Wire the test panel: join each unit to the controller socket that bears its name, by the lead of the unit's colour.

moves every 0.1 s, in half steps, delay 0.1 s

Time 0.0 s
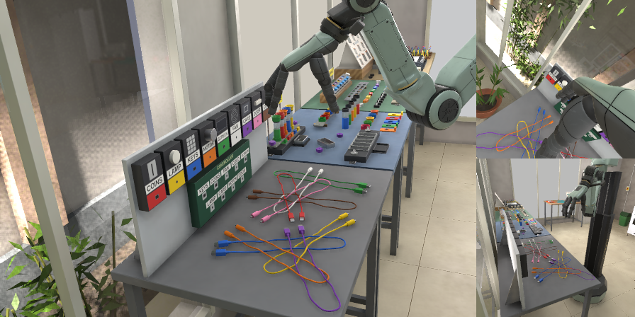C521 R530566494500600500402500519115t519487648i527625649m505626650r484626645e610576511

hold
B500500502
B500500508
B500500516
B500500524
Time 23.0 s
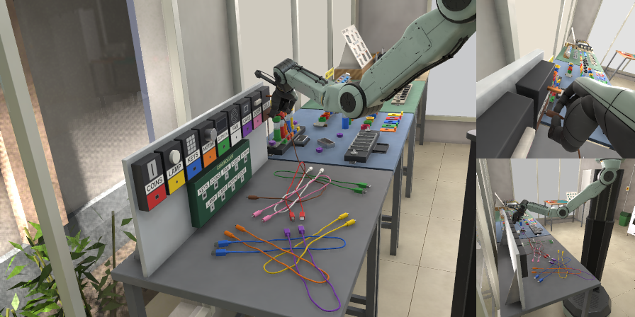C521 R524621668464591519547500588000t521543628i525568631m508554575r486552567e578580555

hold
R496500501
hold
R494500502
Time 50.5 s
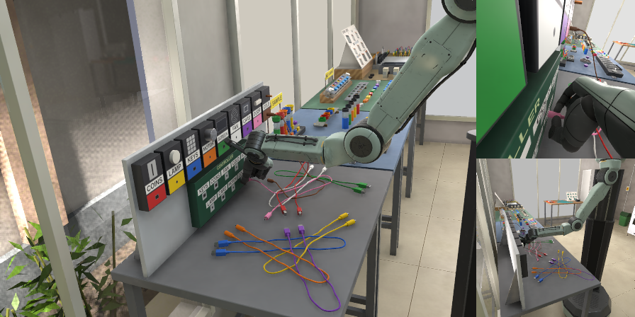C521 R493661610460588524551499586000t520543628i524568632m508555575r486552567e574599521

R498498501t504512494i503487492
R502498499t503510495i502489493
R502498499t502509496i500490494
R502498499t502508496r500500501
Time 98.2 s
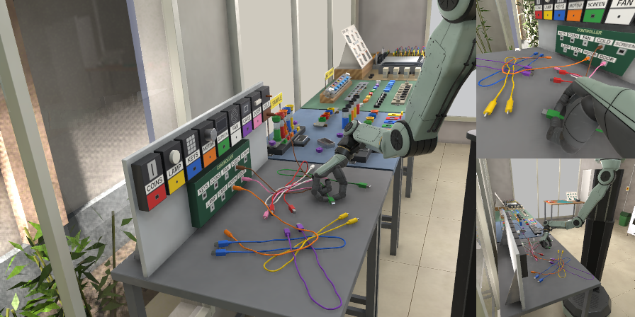C521 R561672582502587452400500495003t522540628i524570631m508554576r486551568e609604534

R493454504500514500500t501507497i501492495
R484446508500530500500
R473444517501546502500t502508497i502491495m500499501r500499500
R461446525501562502500t502510496i502489494
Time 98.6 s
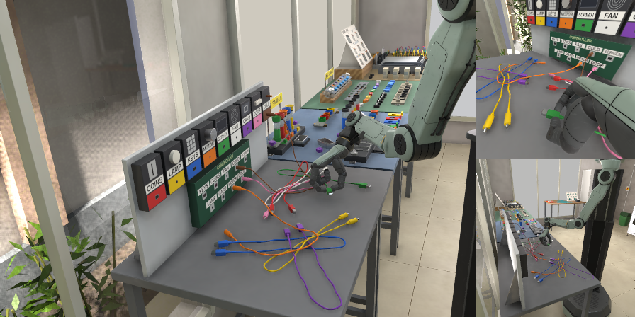C521 R559663583497588452400500506004t522540628i524570631m508555574r486553567e610606529

R450450531500570500500t502512495i503488493
R444454533502574499500t502514494i503486492
R443458531503570500500t502516492i503484490
R447462530504566502500t502516492i502483490
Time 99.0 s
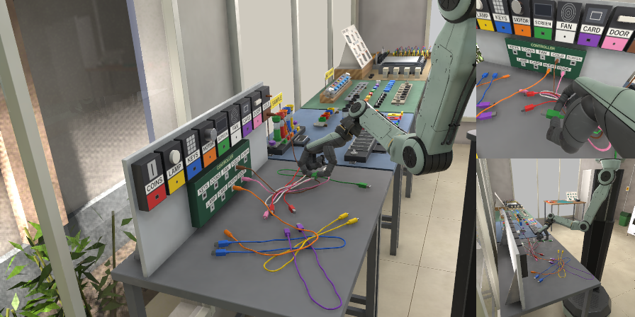C521 R548652590475588461416500554003t522540628i526569631m508554575r486552567e612611516

R449466529503562500500
R452470527503558500500
R455474527503554500500i503483489
R455478527503552500500
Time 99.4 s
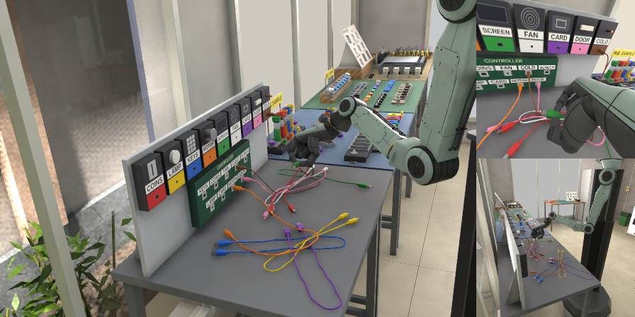C521 R535644597459589480454499589003t522540628i525569631m508554575r486552567e610612507

R453482525503550497500
R453484525503550497500
R453488525502550499500
R452498527502550499500
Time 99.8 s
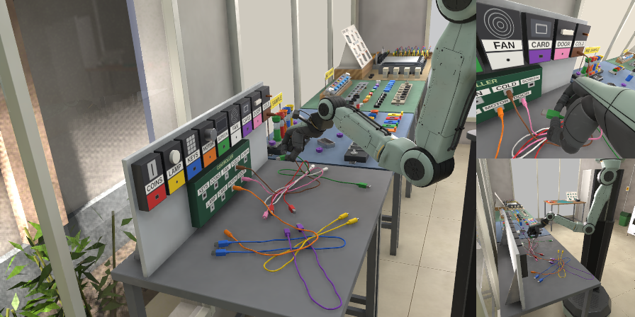C521 R525640604455589497491499600003t522540628i524570631m508554575r486552567e605612508

R449504526503550497500
R451512525502552499500
R451522525502552499500
R452526524500546497500
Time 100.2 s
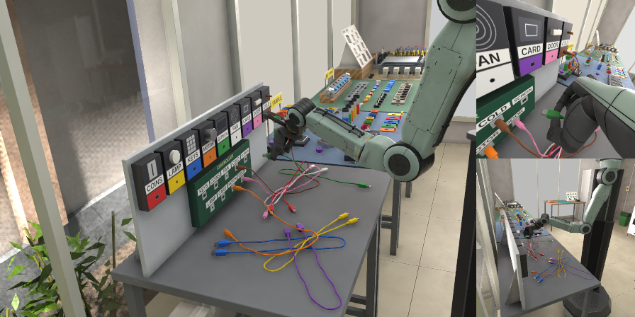C521 R516641610458590513525498597003t522540628i524570631m508554575r486552567e596609513

R457524520500534497500
R466518518502520499500
R478510511500508500500
R488504505500502500500i504484490
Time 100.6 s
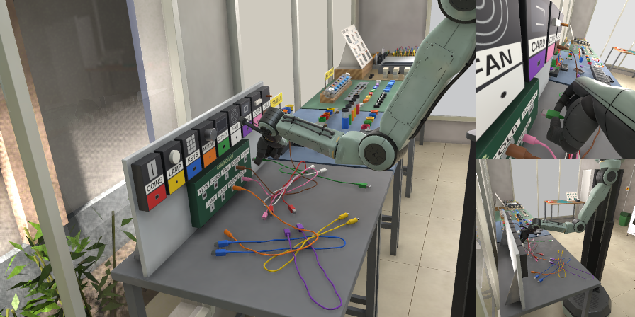C521 R506646615464590524550497586003t522540628i524570631m508554575r486552567e581603520

Rt503514493i503485491
Rt502510496i502489494m500501499r500501499
Rt502507497i502492495
hold
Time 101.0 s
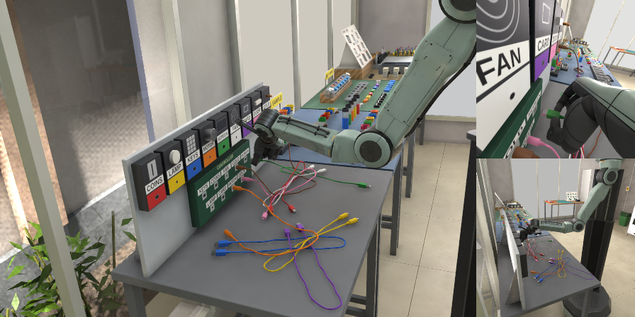C521 R505647616464590524550497586003t522540628i524569631m508555575r486552566e581602520

R498500501m500500501r500500501
R494500502501502502500
R489498506
R485500507
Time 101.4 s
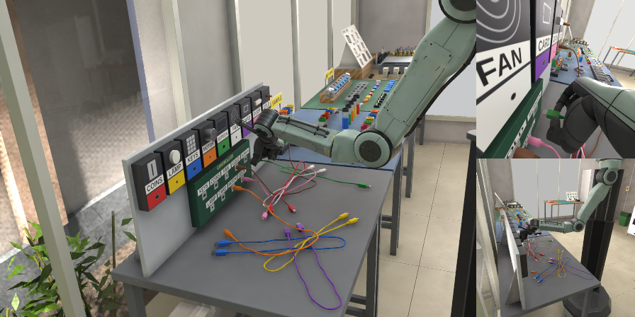C521 R504647616463590525551497586003t522540628i525570631m508555575r486552567e580602521

R484500506
R487500506
R490498503
R494498502
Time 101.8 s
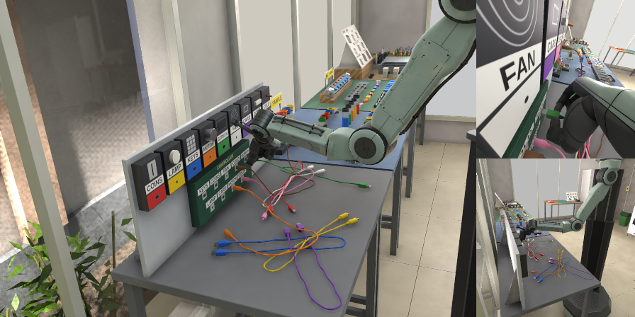C521 R501647618464590525551497586003t522540628i525569631m508555576r486552567e577600522

R494500502m500499500r500499500
Rt502510496i502490494
Rt502511495i502488493
Rt503513494i502486492
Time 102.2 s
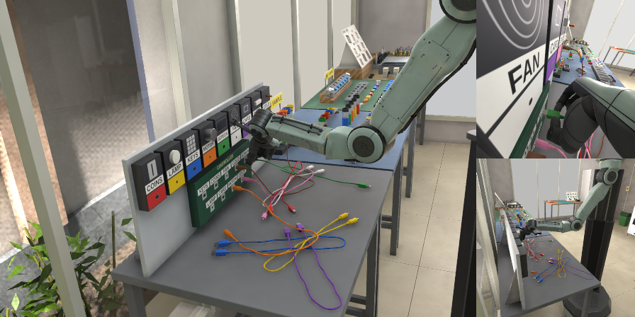C521 R500647618464590525551497586003t522540628i525570631m508554576r486552567e577600523

Rt503515494i502485491
Rt504517492i504483490
hold
Rt504520490i505480487
R496500501501500502500t505528483i506473480
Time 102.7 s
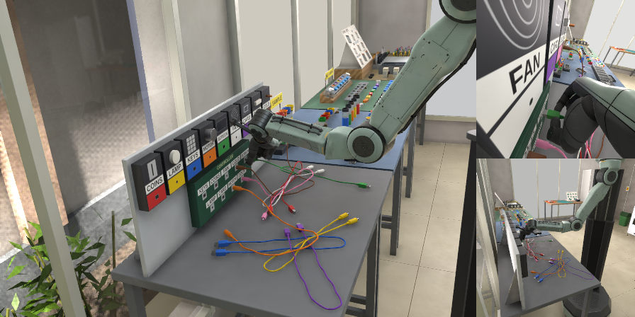C521 R500647618463590525551497586003t522540628i524570631m508554576r486552567e577600523

R491500502t505529482
R487500503503500503500t506530482i507471479
R484500503i506470478
R484500503501500502500
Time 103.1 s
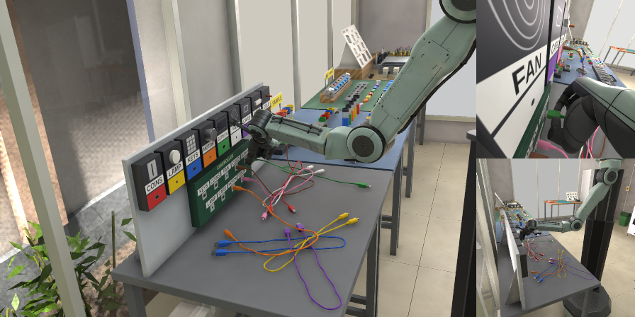C521 R499647618462589526551497586002t521541628i525570631m508554576r486552567e577600523

R480500504501500502500
R475500505
R473498504501500502500i507469476
R477498503
